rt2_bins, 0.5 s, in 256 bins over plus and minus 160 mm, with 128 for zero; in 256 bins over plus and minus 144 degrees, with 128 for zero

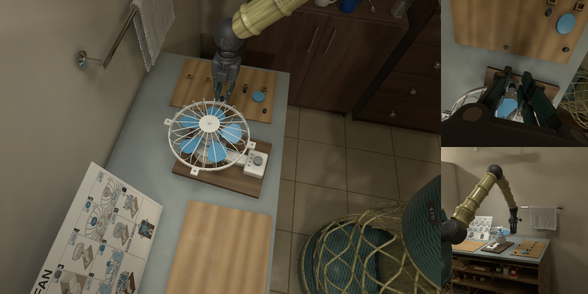R 784 -349 169, 1 5 -100, -99 14 -1, 23. Base. Camera 721 311 939, 5 -50 -86, -99 -16 4

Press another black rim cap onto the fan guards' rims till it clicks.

0 108 117 173 128 128 134 196 128 128 128
